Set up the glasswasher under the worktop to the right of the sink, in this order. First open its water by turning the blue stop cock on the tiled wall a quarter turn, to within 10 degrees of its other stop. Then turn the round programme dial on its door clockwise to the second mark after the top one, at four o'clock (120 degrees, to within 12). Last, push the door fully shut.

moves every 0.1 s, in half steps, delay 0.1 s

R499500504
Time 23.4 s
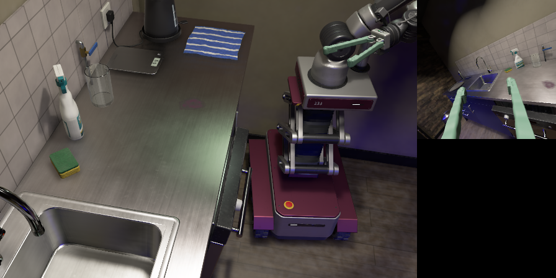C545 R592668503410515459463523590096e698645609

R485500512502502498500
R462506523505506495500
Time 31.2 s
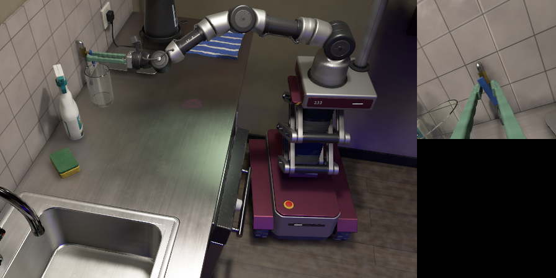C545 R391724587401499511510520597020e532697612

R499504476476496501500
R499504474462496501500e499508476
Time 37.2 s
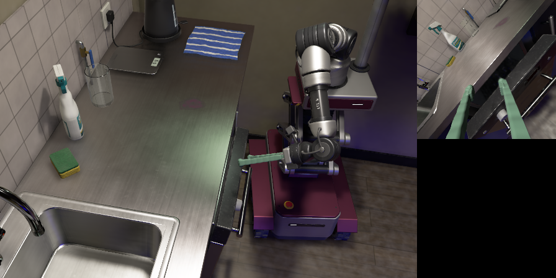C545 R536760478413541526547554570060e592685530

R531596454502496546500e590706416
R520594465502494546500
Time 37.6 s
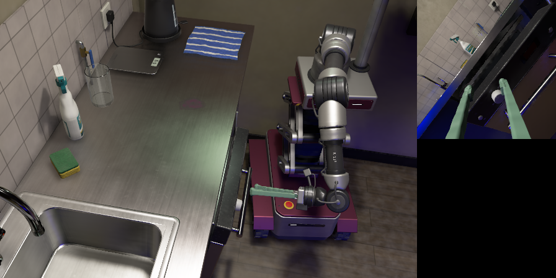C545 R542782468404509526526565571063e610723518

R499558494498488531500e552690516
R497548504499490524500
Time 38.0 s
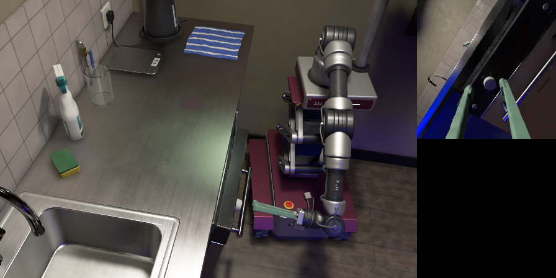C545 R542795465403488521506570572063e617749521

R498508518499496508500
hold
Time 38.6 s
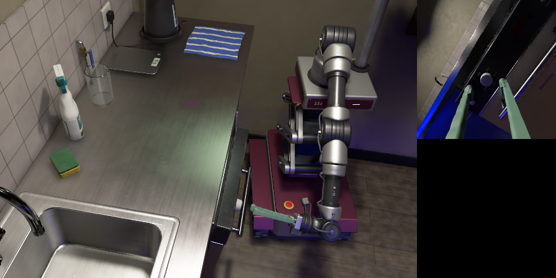C545 R541798465403483519502570571063e617756523

R449486526
R445486529
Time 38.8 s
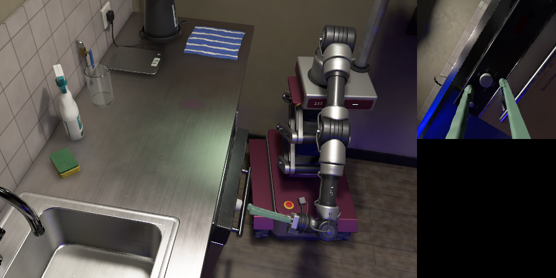C545 R536798466403483519502570571063e614757524

R455484526
R473486524500498498500
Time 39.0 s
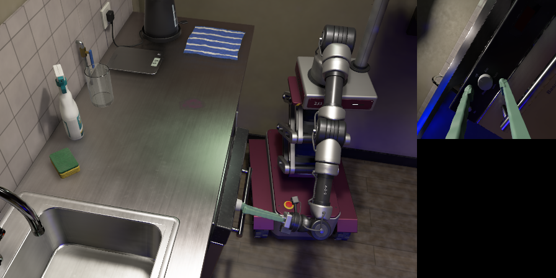C545 R530797467403483519502570571063e611756524

R491488521
hold
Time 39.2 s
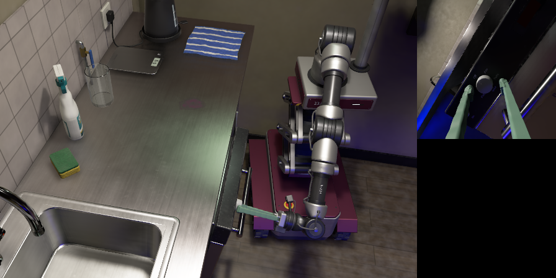C545 R528797468403483518501570571063e610752523

hold
R504492516500500500460
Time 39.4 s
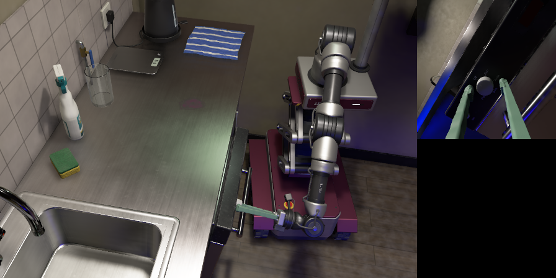C545 R527796468403484518501570571063e610752523

R504492516500500500460
R502492516500500500460
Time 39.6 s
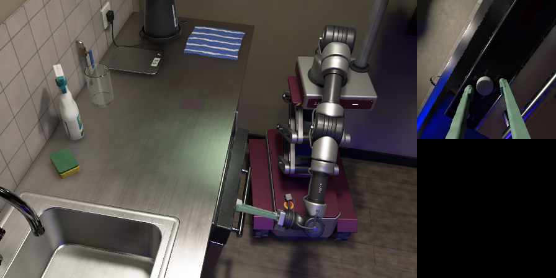C545 R527796468403483518501570571053e610753523

R502492518500500498460
R502494520500500498490
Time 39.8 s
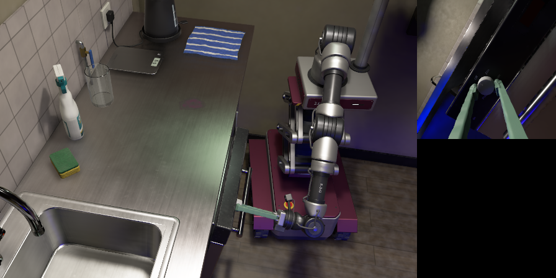C545 R527796467403483518501570571038e610752523

R502494520500502498490
R502494520500502500490
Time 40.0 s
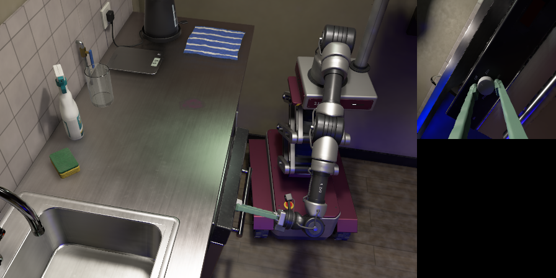C545 R527796467403483518501570571038e610752523

hold
hold
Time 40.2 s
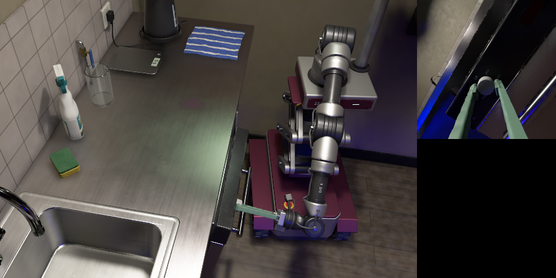C545 R527796467403483518501570572038e610753524

hold
R502494520500500498500
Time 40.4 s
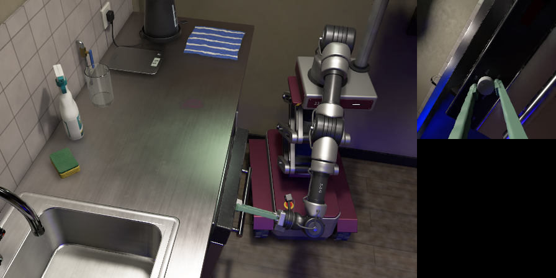C545 R527796467403483518501570572038e610753524

hold
hold
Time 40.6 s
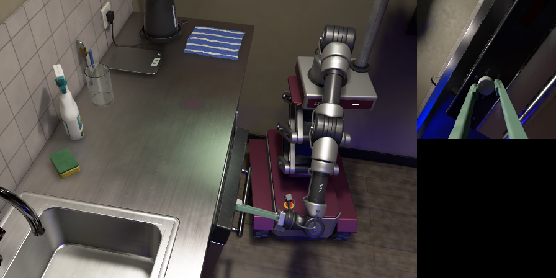C545 R527796467403483518501570572038e610752523

hold
R502496520482498502500
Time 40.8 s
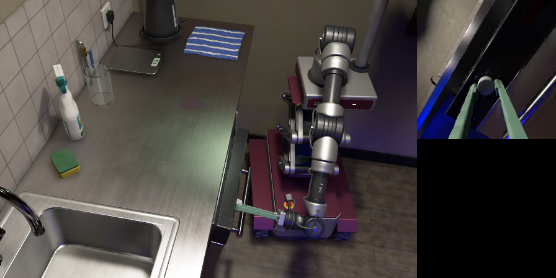C545 R527796467403483518501570572038e610752523

R502496520462494505500
R502496520441490509500
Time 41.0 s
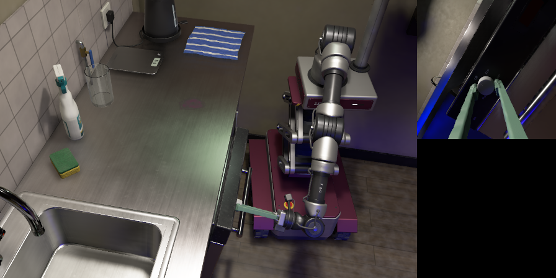C545 R527796467403483518499576565038e610753523

R502496520425488513500
R503496522417486514500
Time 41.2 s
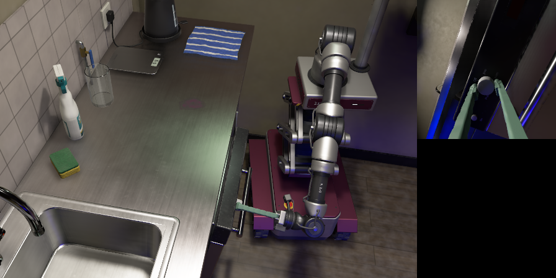C545 R527796467403483518493589545038e610754524

R503498522417486514500
R503500524417486512500
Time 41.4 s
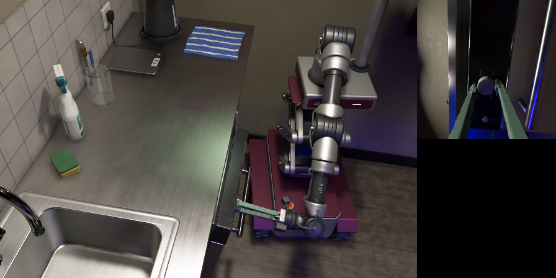C545 R528795467403483518485598515038e610754524

R503502524415484512500
R501502524417486512500e496546519
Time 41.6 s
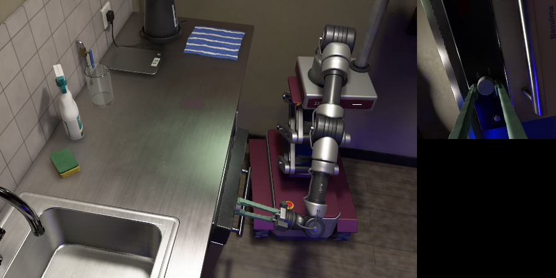C545 R528795467403482518479596483038e610752523

R501504524417486512500e497556523
R501506522417486512500e504548520
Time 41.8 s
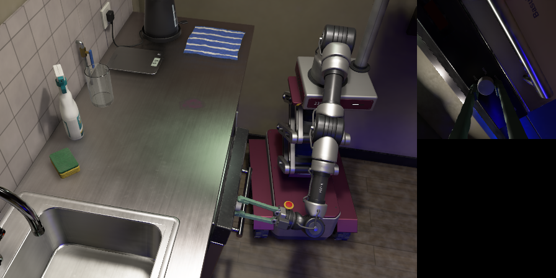C545 R528794467403482518475585454038e609754524

R501506522417484510500e506544513
R501508522425486509500e508546517
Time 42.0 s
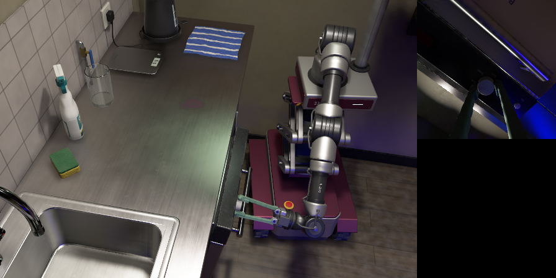C545 R528794467404481519473565429038e609755524

R500508520438488508500
R500510520454490504500
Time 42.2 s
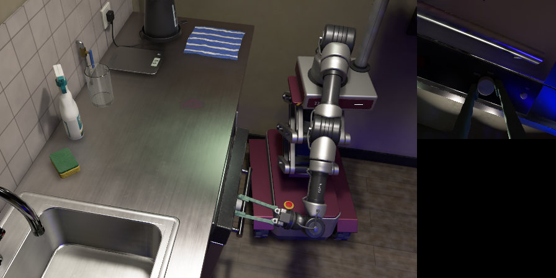C545 R528794468404481520474543413038e609756525

R500510518468492502500
R500510518484494498500
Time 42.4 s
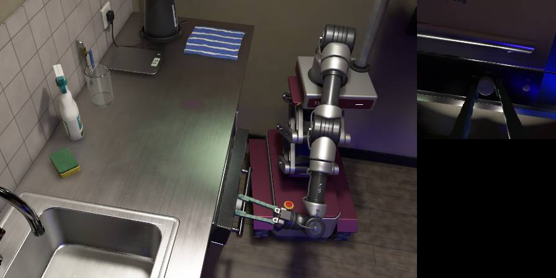C545 R528794468404481520475528407038e609756525

hold
hold
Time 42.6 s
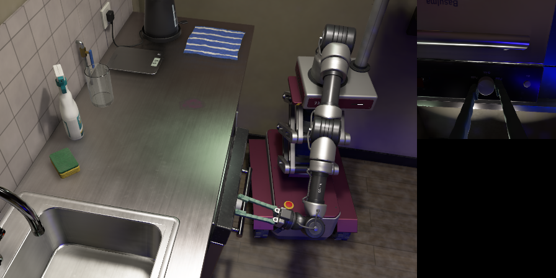C545 R528794468404481520475523406038e609755525

hold
R498510518499496494524
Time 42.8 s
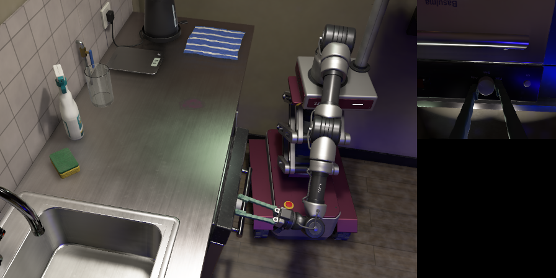C545 R528794468404481520476523406038e609755525

hold
hold
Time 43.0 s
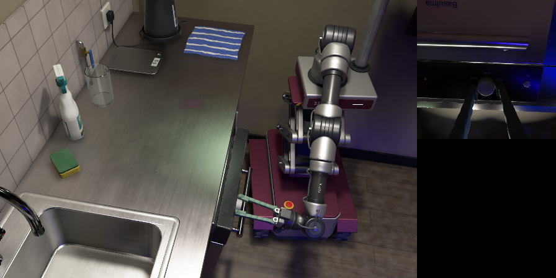C545 R527796468403483519477524406057e608753524

hold
R502492514
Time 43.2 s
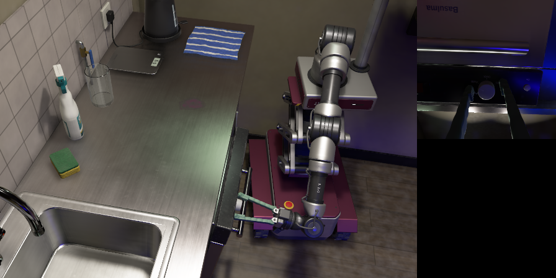C545 R527796468403483519477523405062e608753524

hold
R504492516500500500500
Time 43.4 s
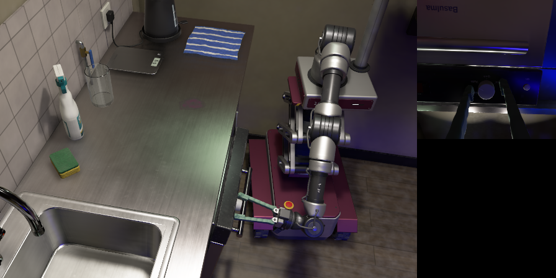C545 R527796468403484519478524405062e608753524

hold
hold
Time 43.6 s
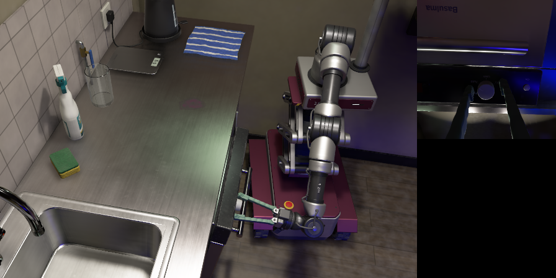C545 R527797468403483519477524406062e609755524

hold
hold
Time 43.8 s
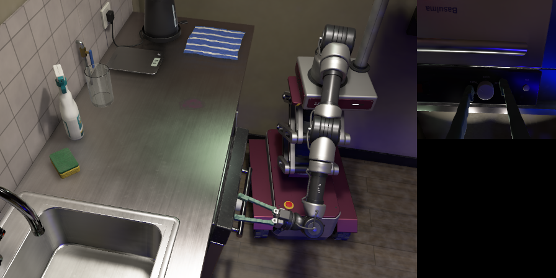C545 R527797468403483519477524406062e609755524

R490488517500498498500
R476486521499498494500
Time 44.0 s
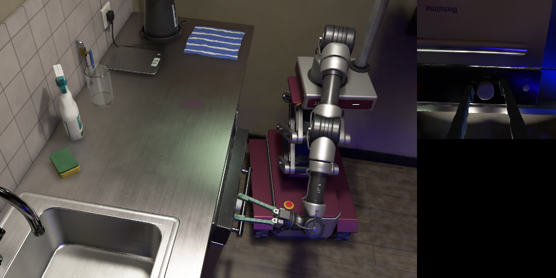C545 R527797468403484519478524405062e608754524

R461482523499500492500
R446480523499500492500
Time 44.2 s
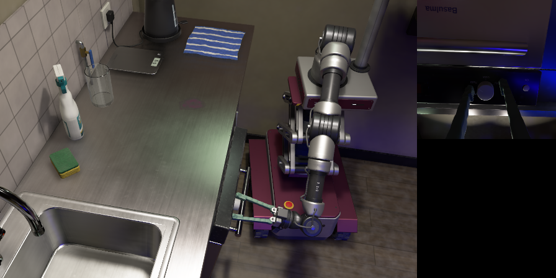C545 R523796468403487519479524405062e605749523

R438480524499500492500
R438482524499498490500
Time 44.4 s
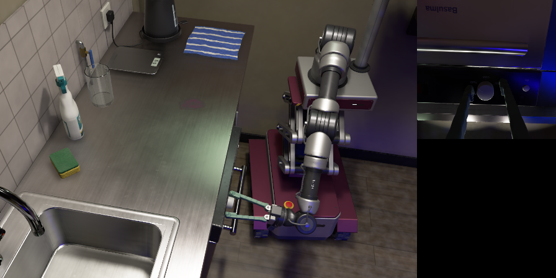C545 R517795470402490519479524405062e602745523

R440484521499498490500
R442486521499500492500
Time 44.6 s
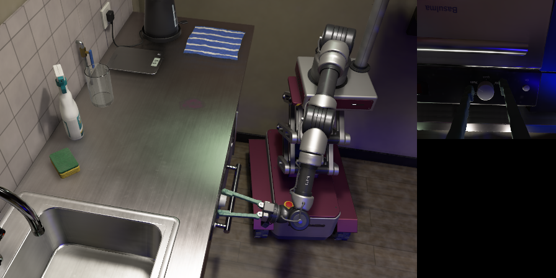C545 R511794471402494518481524405062e598741523

R450488518499500492500
R460490517499498494500
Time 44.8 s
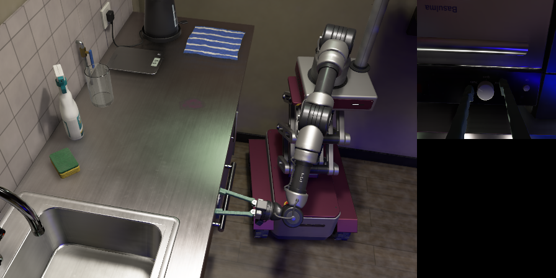C545 R505793472402496519481524405062e595739524

R474492515500498496500
R481492512500500496500
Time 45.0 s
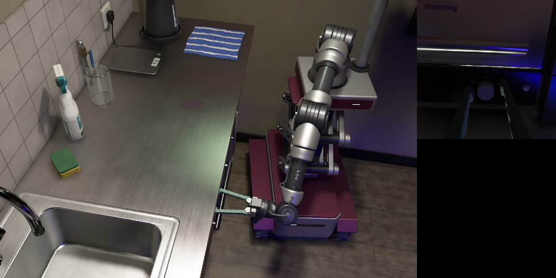C545 R502793473402498518482524405062e593738525

R483492512
R483492512500498498500
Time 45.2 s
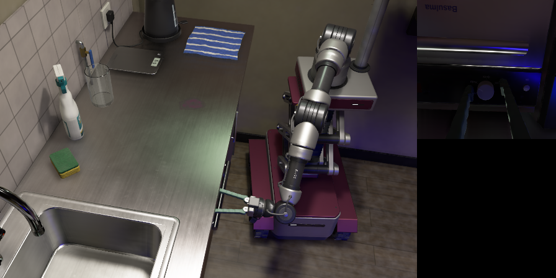C545 R502793473402499519481524405062e593738525

hold
hold
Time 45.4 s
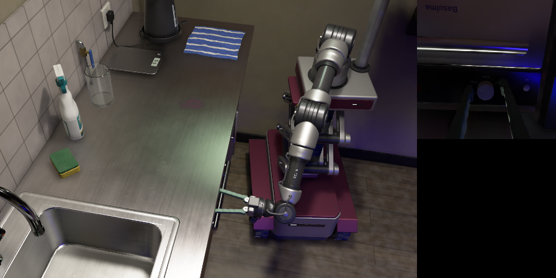C545 R502793473402500519482524405062e592737525

R515490506500498500514
R550488500500498500534e525518493
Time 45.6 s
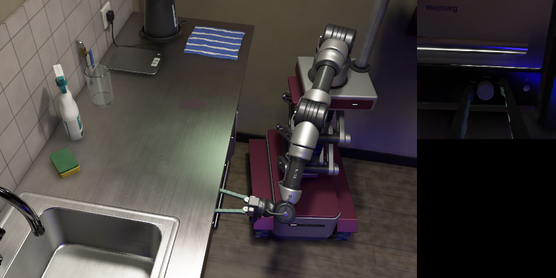C545 R502792473402499519481524405065e593736524

R599488490e548506484
R627488484e566514478
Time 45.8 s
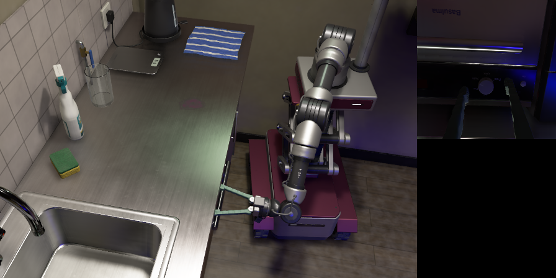C545 R512791471402500518482524405096e596732522

R621488483
R598492490
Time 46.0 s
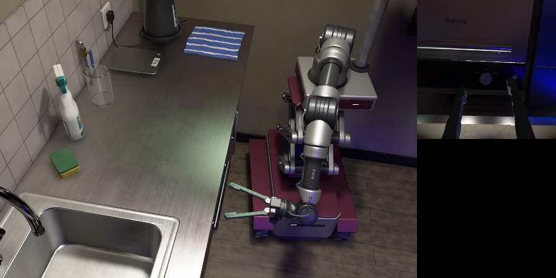C545 R526791468402500517483525405096e603729520

R554492497
hold
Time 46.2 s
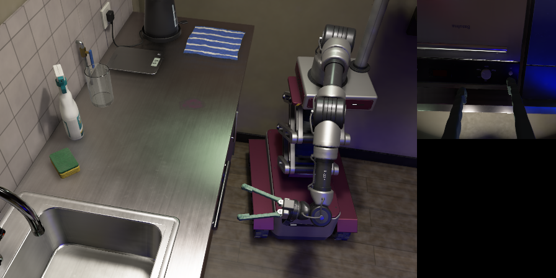C545 R532790467402500518483524405096e606728519

R501498506
hold
